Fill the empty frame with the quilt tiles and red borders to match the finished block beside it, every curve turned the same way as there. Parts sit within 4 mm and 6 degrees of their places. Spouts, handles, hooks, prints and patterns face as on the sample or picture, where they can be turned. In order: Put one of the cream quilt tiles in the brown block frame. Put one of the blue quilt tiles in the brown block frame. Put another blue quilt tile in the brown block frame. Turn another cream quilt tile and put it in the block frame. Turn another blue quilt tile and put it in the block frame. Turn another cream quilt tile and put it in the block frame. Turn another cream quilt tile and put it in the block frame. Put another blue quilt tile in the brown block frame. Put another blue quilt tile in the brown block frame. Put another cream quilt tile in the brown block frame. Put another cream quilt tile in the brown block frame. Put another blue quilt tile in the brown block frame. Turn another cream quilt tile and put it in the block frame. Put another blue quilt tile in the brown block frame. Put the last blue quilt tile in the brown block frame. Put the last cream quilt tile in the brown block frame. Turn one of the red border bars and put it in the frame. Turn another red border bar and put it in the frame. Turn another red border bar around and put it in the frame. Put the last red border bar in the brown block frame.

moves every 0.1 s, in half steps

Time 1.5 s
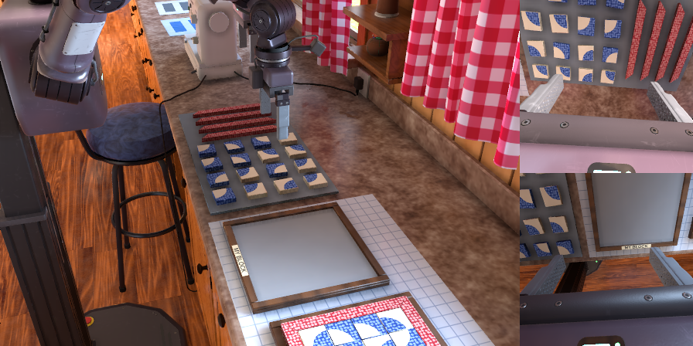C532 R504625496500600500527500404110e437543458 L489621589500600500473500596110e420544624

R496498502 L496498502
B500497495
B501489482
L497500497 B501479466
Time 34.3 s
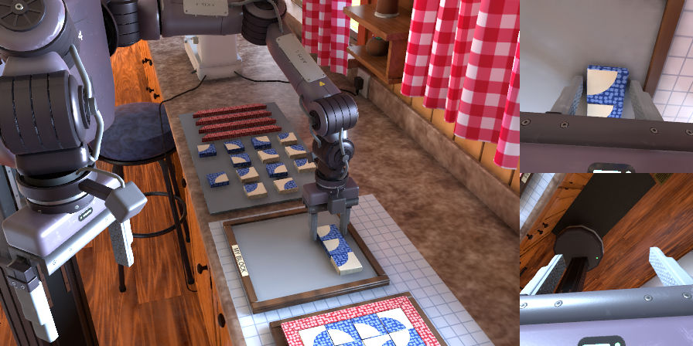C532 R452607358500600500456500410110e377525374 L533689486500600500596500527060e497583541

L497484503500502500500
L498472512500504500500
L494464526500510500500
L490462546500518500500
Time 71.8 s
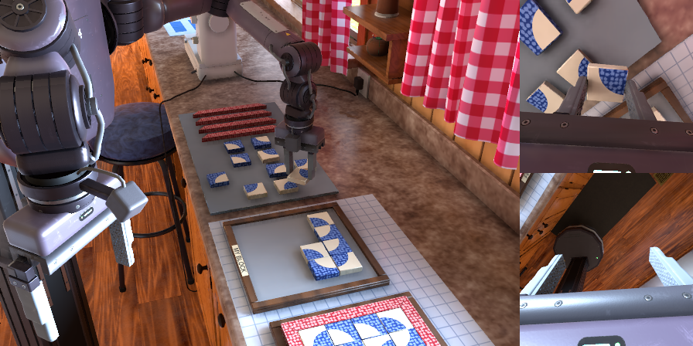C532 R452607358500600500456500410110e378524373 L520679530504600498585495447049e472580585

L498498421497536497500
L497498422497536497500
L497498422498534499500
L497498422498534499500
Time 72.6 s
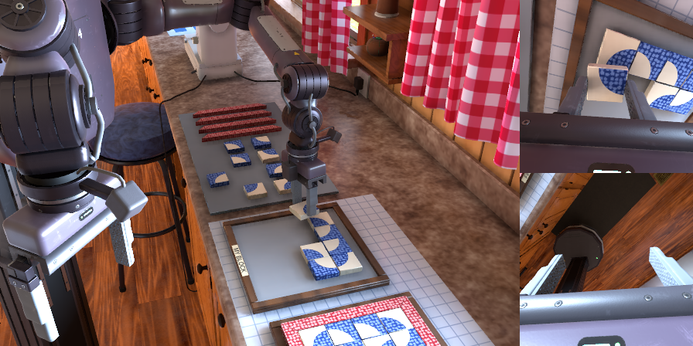C532 R452607358500600500456500410110e377524373 L520679495504600493545492411049e489583565

L498510431498532499500
L497512441497528500500
L496510461497518500500
L498508477498510499500
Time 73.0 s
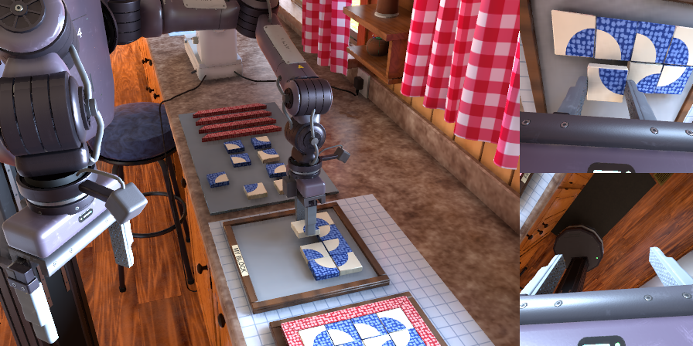C532 R452607358500600500456500410110e377524373 L520682484502600491528491404049e493584555

L499504492
L497500500
hold
L499498502500502500500
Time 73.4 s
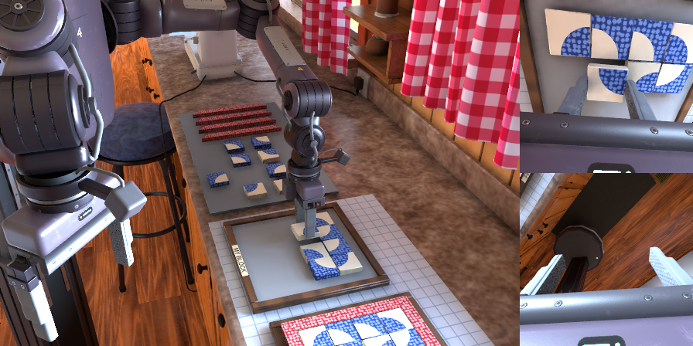C532 R452607358500600500456500410110e377524373 L520683483503600491527490404049e494584554

hold
L499498502500500500500
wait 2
L497498503
hold
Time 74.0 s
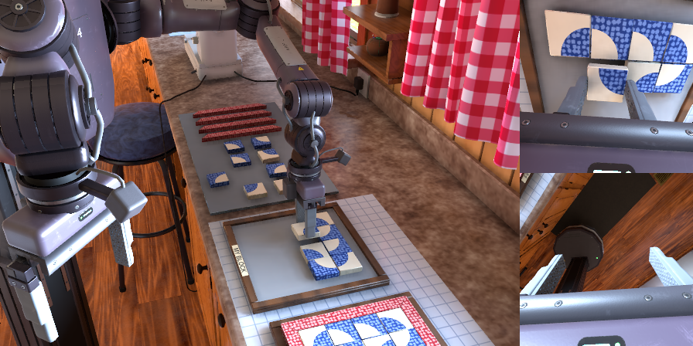C532 R452607358500600500456500410110e377524373 L520682483502600491526490404049e494584554

L497498503
hold
hold
hold
L499510502
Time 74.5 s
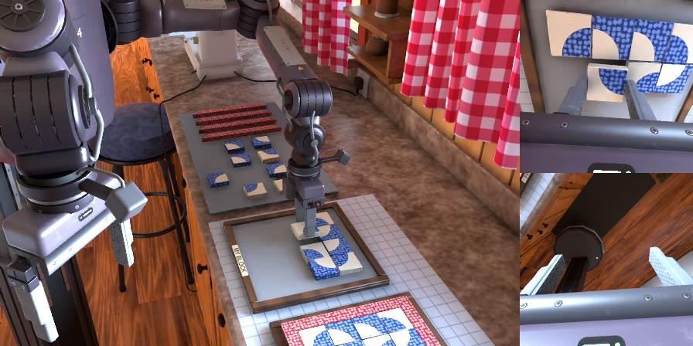C532 R452607358500600500456500410110e377524373 L520683483502600491526490404049e494584554

L499520502
L502520501
L503514500
L501510498
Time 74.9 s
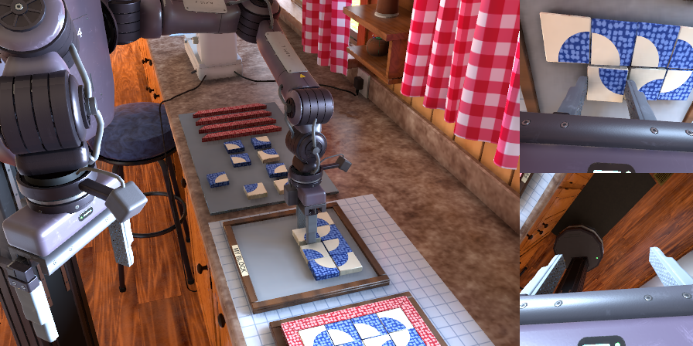C532 R452607358500600500456500410110e377524373 L521687483502600491526491404049e494586553

L501506498
hold
hold
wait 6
L499500502500500500511
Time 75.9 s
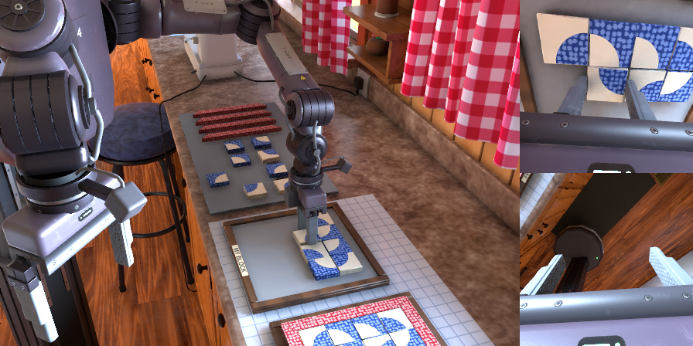C532 R452607358500600500456500410110e377524373 L521687483502600491526491404049e494587552

hold
hold
hold
hold
L497498500
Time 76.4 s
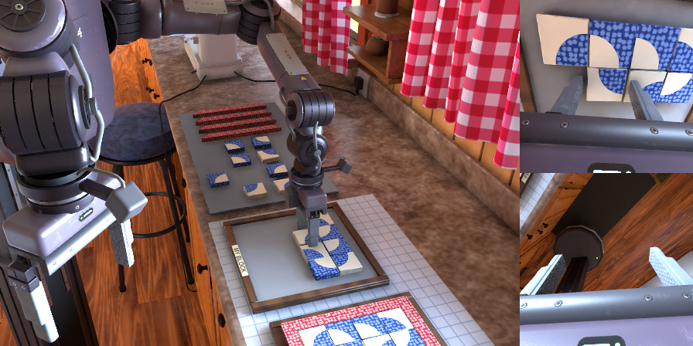C532 R452607358500600500456500410110e377524373 L521688483502600491526491404060e494587552

L496494502
L494486508
L489478522
L481470542503500500500
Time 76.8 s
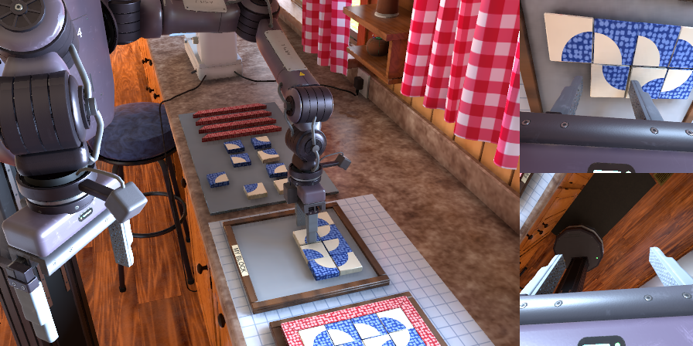C532 R452607358500600500456500410110e377524373 L520685485502600491526491404060e493585555

L470468561
L462474577
L457484589502500501500
L457494592503502503500
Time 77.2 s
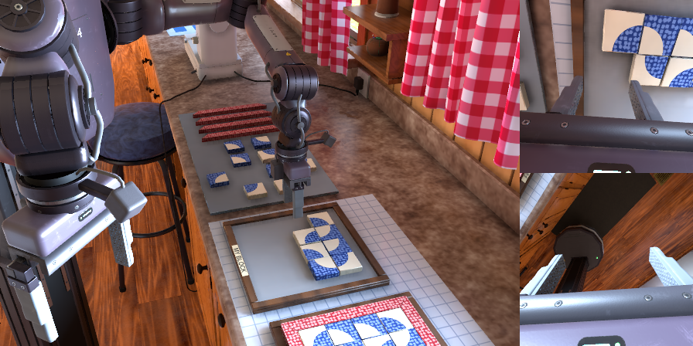C532 R452607358500600500456500410110e377524373 L513680501502600493526492404060e486582570

L457498592504502501500
L456500591
L456500591502500501500
L457500589503500503500
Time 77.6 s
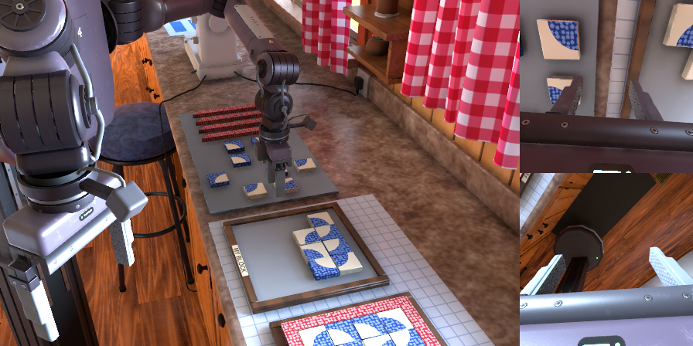C532 R452607358500600500456500410110e378524373 L504680521502600494526494404060e472580586

L456498591504500501500
L456498591
L456500591503502500500e416492542
L457500589504502501500e415494536
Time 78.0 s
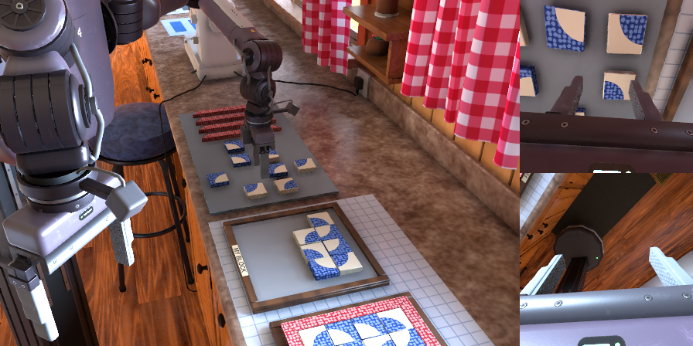C532 R452607358500600500456500410110e378524373 L495680541501600497525496403060e453578597

L457500589e416492529
L457504589503500503500e420486522
L458512585e430490515
L464518574503500500500
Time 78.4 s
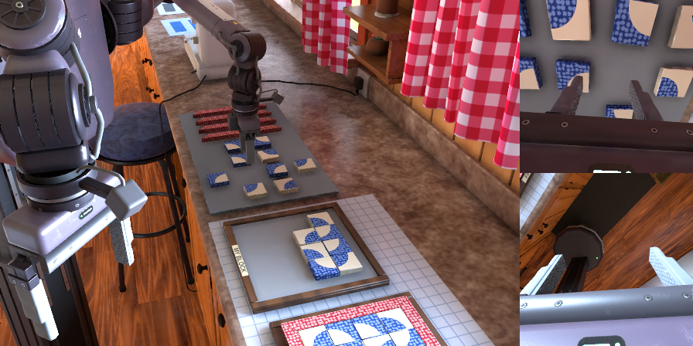C532 R452607358500600500456500410110e378524373 L486681561500600499525499403060e435576602

L470518558
L479514537503500500500
L489506519
L496502507
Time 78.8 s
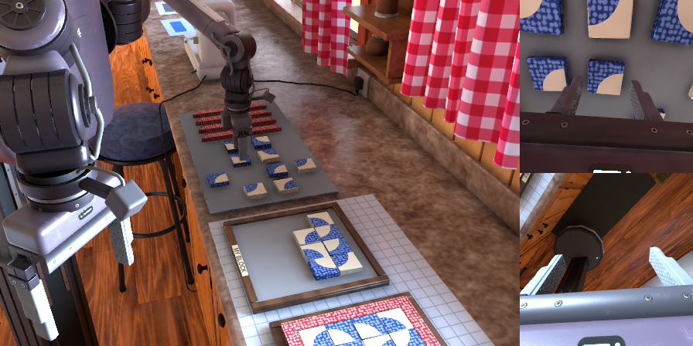C532 R452607358500600500456500410110e378524373 L481684570500600500525500403060e429574603

hold
hold
hold
hold
L496498499
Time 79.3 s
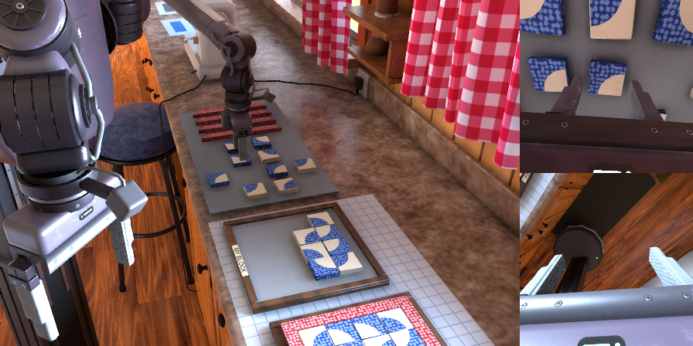C532 R452607358500600500456500410110e378524373 L481684570500600500525500403060e429574603

hold
hold
hold
L497510497
L496520499
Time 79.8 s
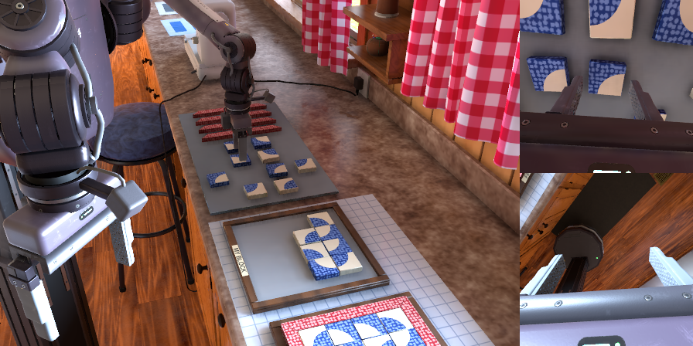C532 R452607358500600500456500410110e378524373 L481685570500600500525500403060e429574603

L497520500
L498514499
L498508499
hold
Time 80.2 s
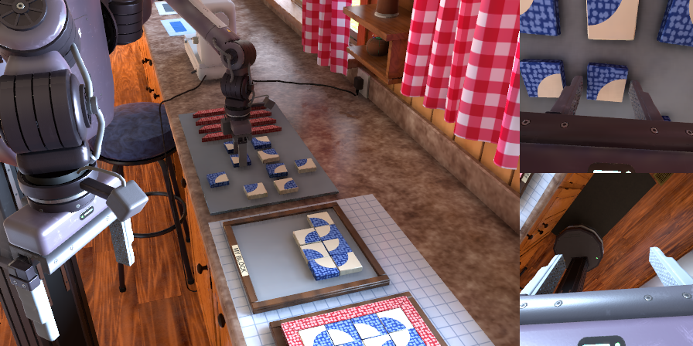C532 R452607358500600500456500410110e378524373 L481689570500600500525500403060e432574603

L497498500
hold
L497498500500500500484
hold
hold
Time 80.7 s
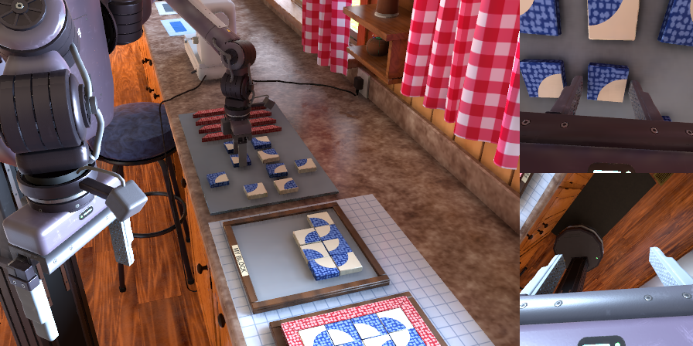C532 R452607358500600500456500410110e378524373 L481689570500600500525500403060e431574603

hold
hold
hold
L498496499
L498488499500500500494
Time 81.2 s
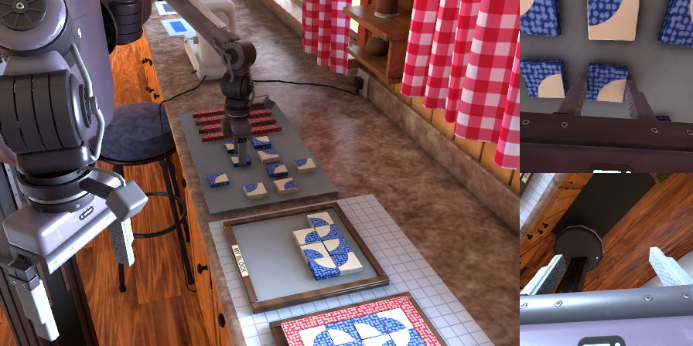C532 R452607358500600500456500410110e378524373 L481689570500600500525500403049e431574603

L499478494
L505466481498500499500
L512458466e506506499
L525464445497500500500e531516497
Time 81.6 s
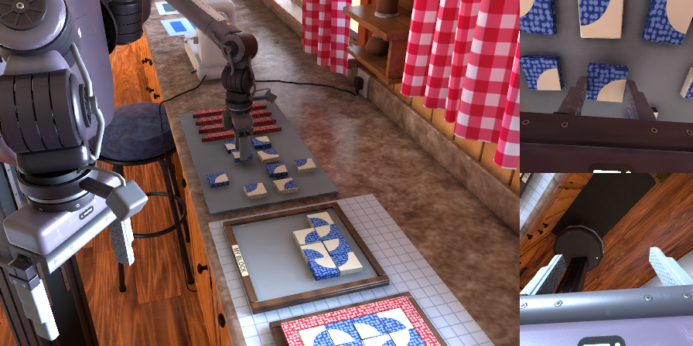C532 R452607358500600500456500410110e378524373 L483682566501600499525499403049e430574603

L533474426497500500500
L540484414496500499500
L543494408
L544498406496498499500
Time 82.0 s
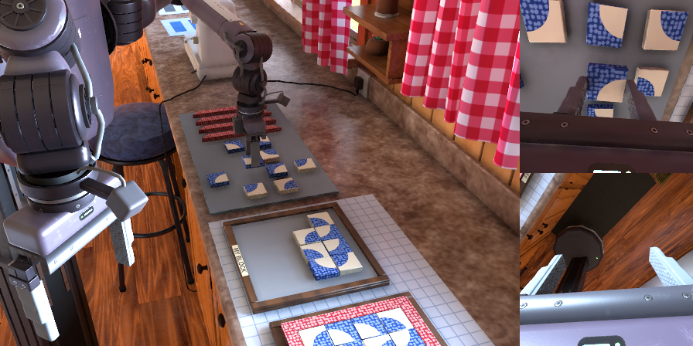C532 R452607358500600500456500410110e378524373 L492679548501600497525497403049e446577600

L541500407496498499500
L540498408494500498500
L540498408
L540498408497500497500
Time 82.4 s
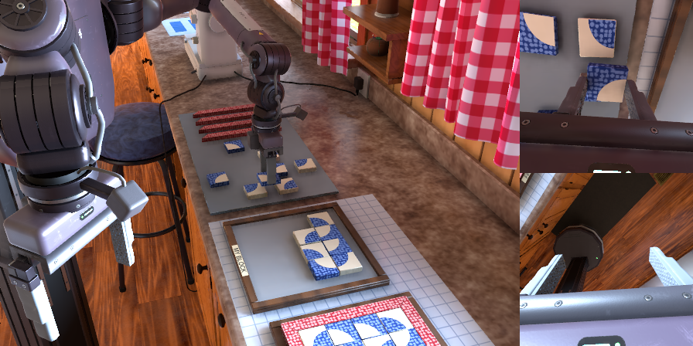C532 R452607358500600500456500410110e378524373 L502679528501600494525494403049e465580590

L543498408496498499500e581502437
L543502408494498498500
L541506410
L536510419496500499500
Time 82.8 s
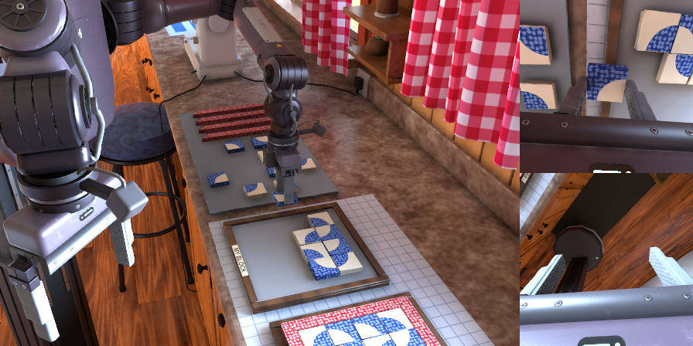C532 R452607358500600500456500410110e378524373 L511680507502600491526491404049e481581576

L532512430496500499500
L520512451497500497500
L510508472
L503502490
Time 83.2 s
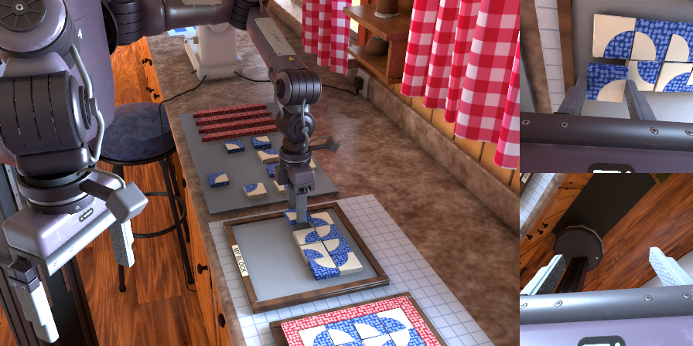C532 R452607358500600500456500410110e377524373 L517682495503599489526489404049e488583566

L500500500
hold
hold
hold
hold
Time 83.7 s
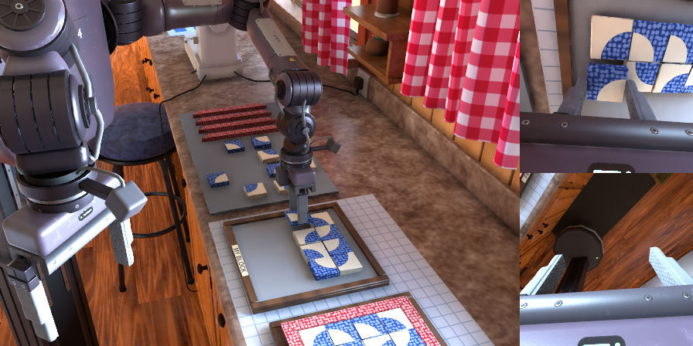C532 R452607358500600500456500410110e377524373 L517683495503599489526488404049e488583566

hold
hold
hold
L497508503
L499518502
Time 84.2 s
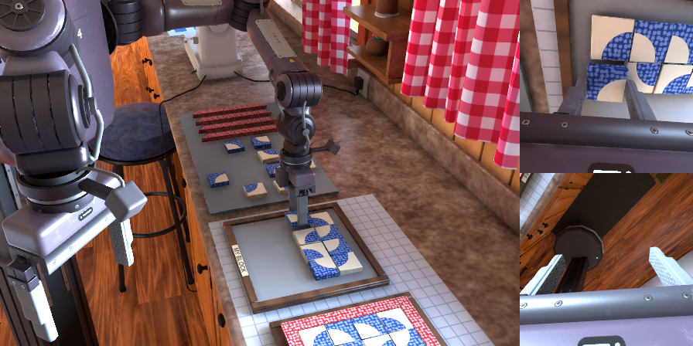C532 R452607358500600500456500410110e377524373 L517684496503599489526489404049e488583566

L500520500
L501514498
L501510498
L500506500
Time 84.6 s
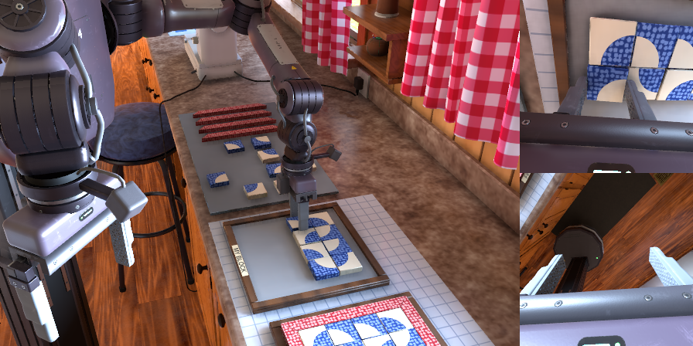C532 R452607358500600500456500410110e377524373 L518687495503599489526489404049e489585564

hold
hold
hold
L499500502500498500511
hold
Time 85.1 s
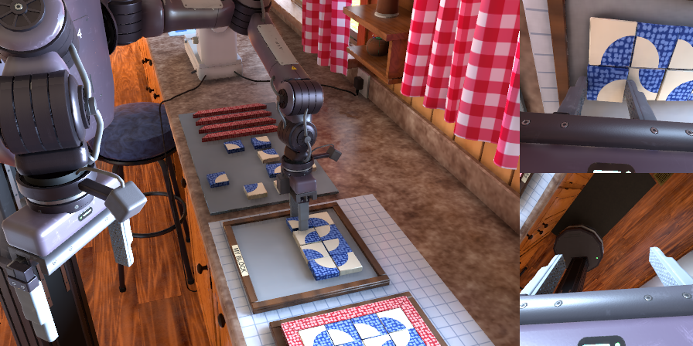C532 R452607358500600500456500410110e377524373 L518687495503599489527489404049e489585564

hold
hold
hold
L498490506
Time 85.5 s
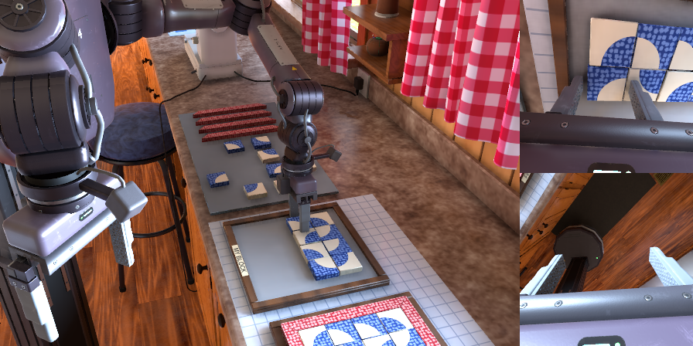C532 R452607358500600500456500410110e377524373 L518688495503599489527489404060e489585564

L494480513
L489472535500502500500
L484468557502502501500
L480470580
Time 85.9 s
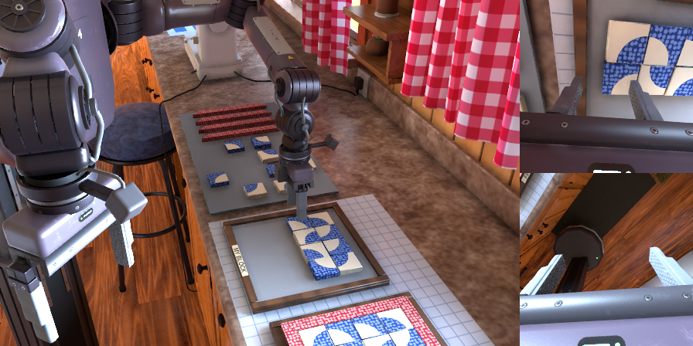C532 R452607358500600500456500410110e377524373 L516682502503599490526489404060e485583571

L478478596503500500500
L474488603504500501500
L474496603504500501500
L474500603504500501500
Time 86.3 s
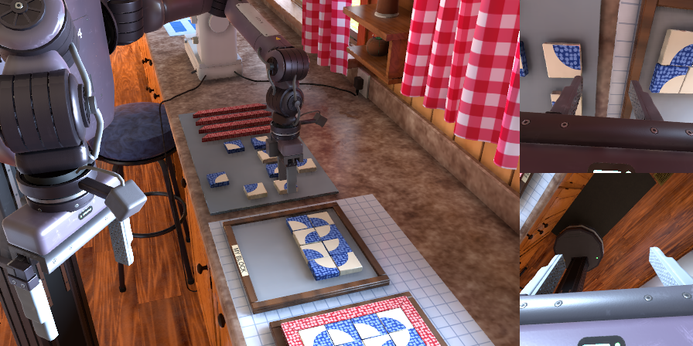C532 R452607358500600500456500410110e377524373 L511679524503600492526491404060e471580586

L474500603
L474498603503500503500
L474498603504502501500
L475500602504502501500
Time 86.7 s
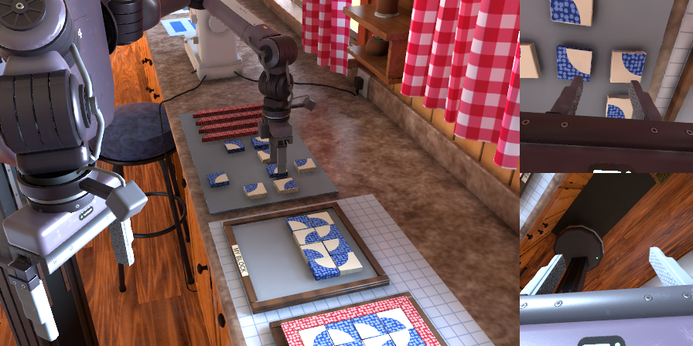C532 R452607358500600500456500410110e378524373 L506679547502600494526494403060e455578596

Re507500501 L475500602504500501500e437498526
L474498603504500501500
L474498603504500501500
L474504603504500501500
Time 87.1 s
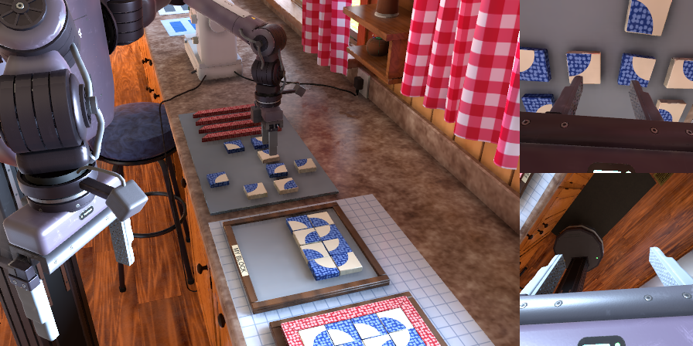C532 R452607358500600500456500410110e378524373 L501680570501600497525497403060e441577601

L475508602
L476514592504500501500e472498505
L480518577
L487514554
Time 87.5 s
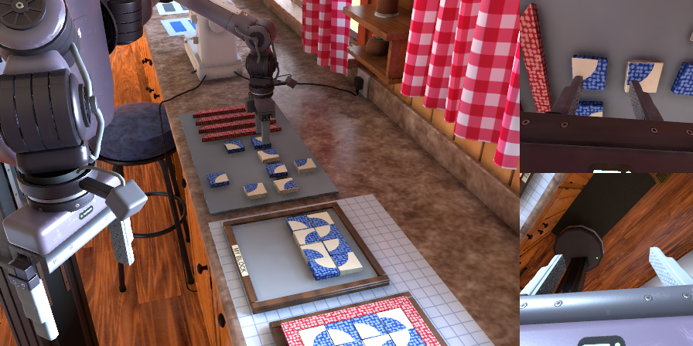C532 R452607358500600500456500410110e378524373 L496683591500600499525499403060e433575602

L489510532
L494504513
hold
hold
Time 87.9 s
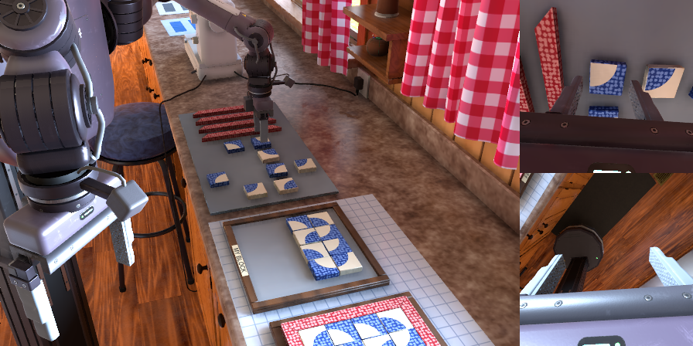C532 R452607358500600500456500410110e378524373 L495684595500600499525499403060e433575602

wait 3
L497498497
hold
L497498497
hold
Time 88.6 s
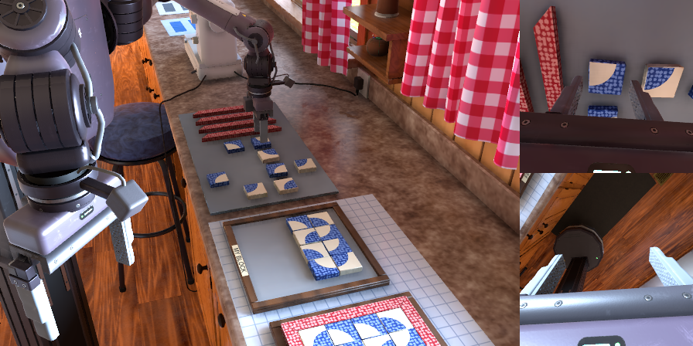C532 R452607358500600500456500410110e378524373 L495684595500600500525500403060e433575602

hold
L497512500
L497524500
L497526497
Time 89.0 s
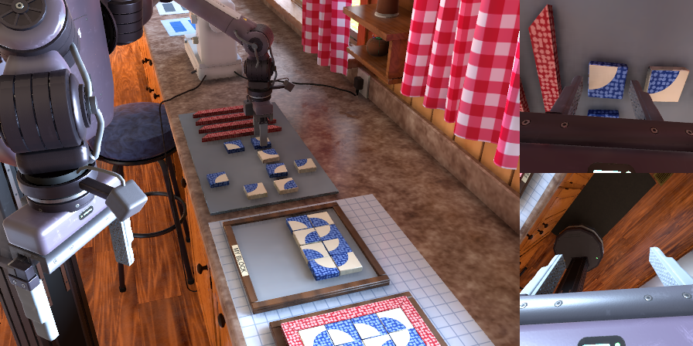C532 R452607358500600500456500410110e378524373 L495688595500600500525500403060e434575602

L497520497
hold
L498500499
hold
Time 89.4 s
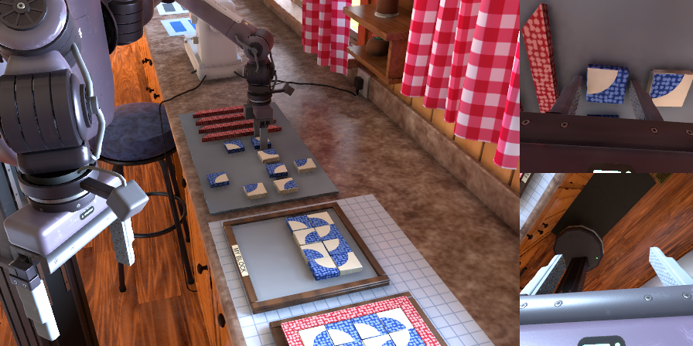C532 R452607358500600500456500410110e378524373 L495690595500600500525500403060e436575602

hold
L498498499500502500484
hold
hold
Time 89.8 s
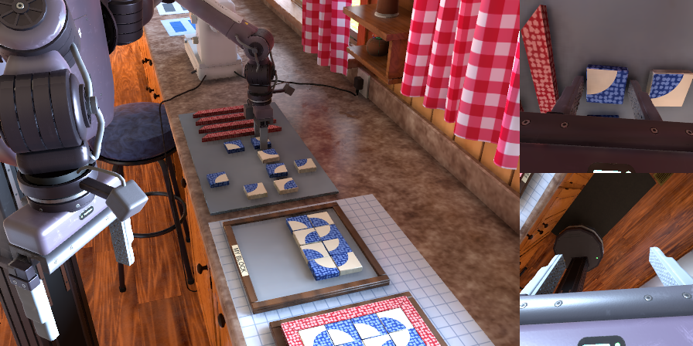C532 R452607358500600500456500410110e378524373 L495690595500600500525500403051e436575602

L496498499
hold
hold
L497496500500500500494
L498486499
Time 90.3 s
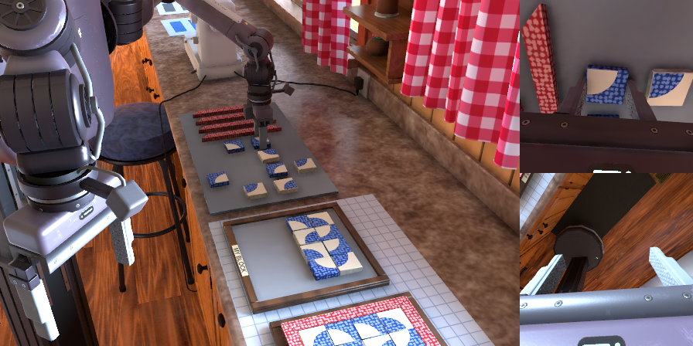C532 R452607358500600500456500410110e378524373 L495690595500600500524500403049e436575602

L499474494
L499462479
L501456462e487504503
L507460438e504508498
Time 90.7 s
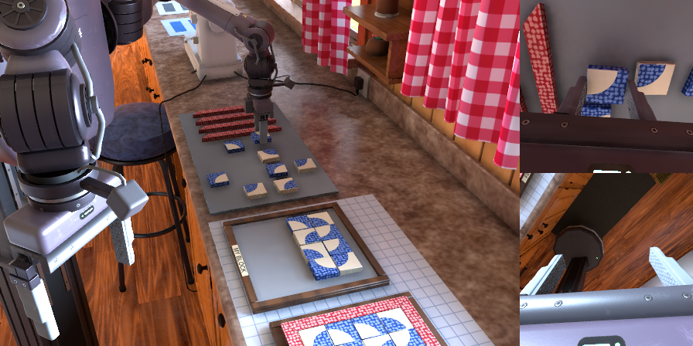C532 R452607358500600500456500410110e378524373 L496683590500600500524500403049e433575602

L511470418e521508497
L511484405502498501500
L512494398
L513498397
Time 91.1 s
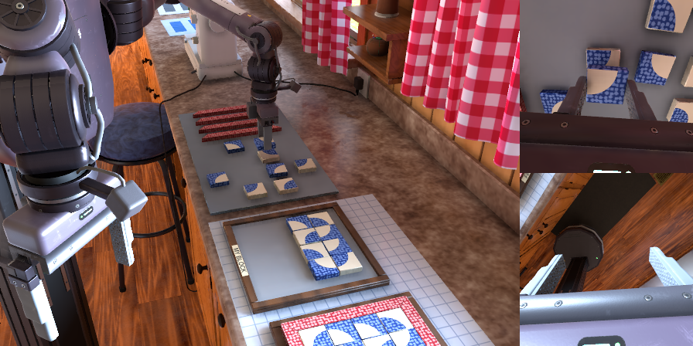C532 R452607358500600500456500410110e378524373 L499679570500600500525500403049e440577601

L512498398
L512498398
L512498398
L512498395498500499500
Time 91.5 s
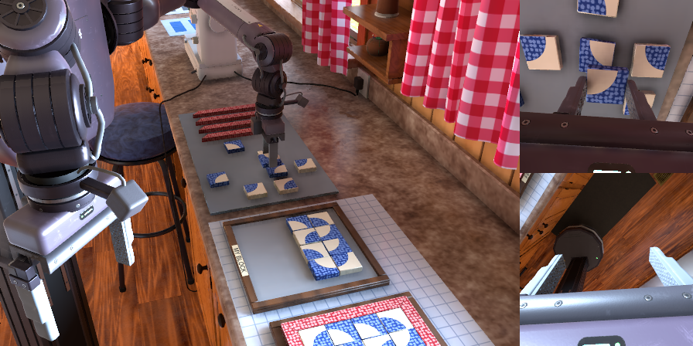C532 R452607358500600500456500410110e378524373 L502679548499600500525500403049e456578596

L513498397
L512498398
L512498398e584504437
L512498398
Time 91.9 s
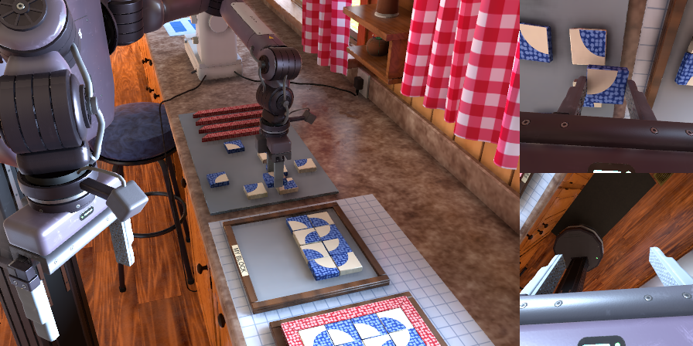C532 R452607358500600500456500410110e378524373 L505679525500600500526500403049e473580585

L515496398
L512500398
L512498398
L512498398
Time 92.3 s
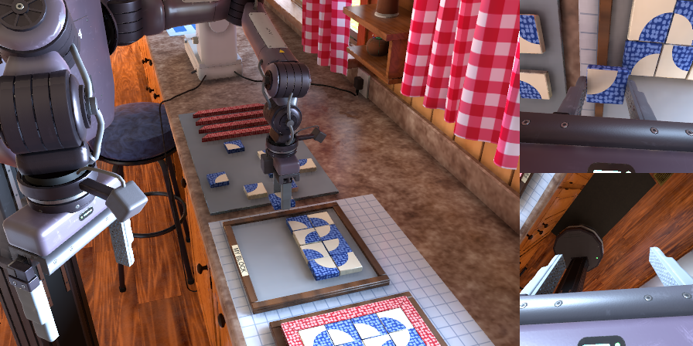C532 R452607358500600500456500410110e377524373 L508679502500600500526500403049e487582567

L512498398
L512498398e541506401
L513498399500498500500e533504398
L513502399e526506394
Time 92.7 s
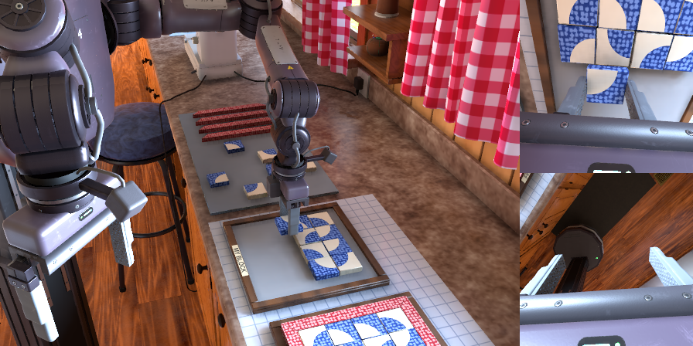C532 R452607358500600500456500410110e377524373 L512679479499600500526500403049e496583546

L511510402
L512516411
L510520425
L507518448
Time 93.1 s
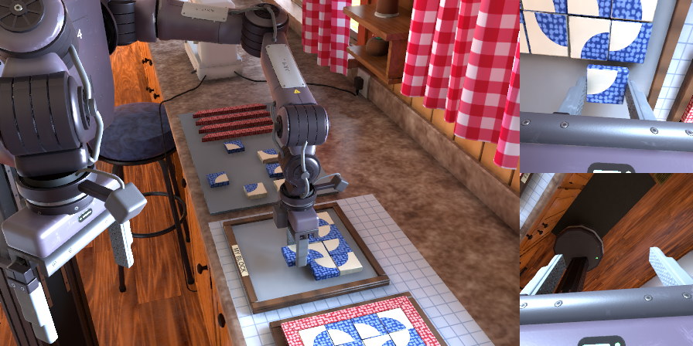C532 R452607358500600500456500410110e377524373 L514682459499600500526501404049e498586526

L503512471
L500506490
hold
L500498503
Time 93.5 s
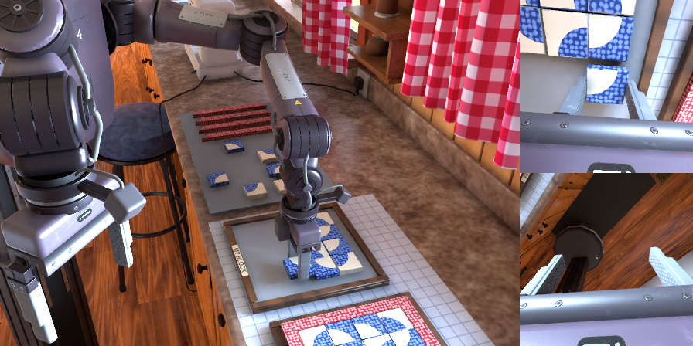C532 R452607358500600500456500410110e377524373 L515685455500600500526500404049e498588521

hold
hold
L499500504
L502504507
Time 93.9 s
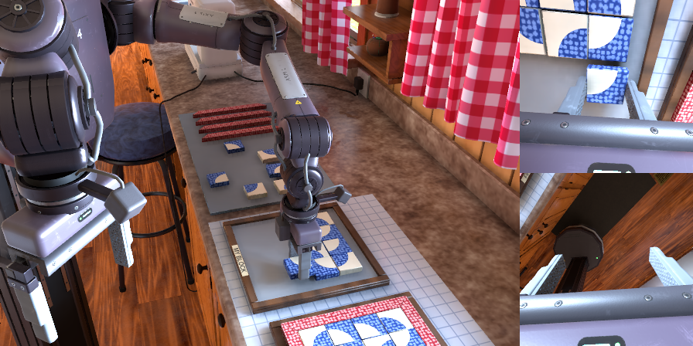C532 R452607358500600500456500410110e377524373 L515685455500600500526500404049e498588521

L502510507
L499516504
L499516504
L502514504
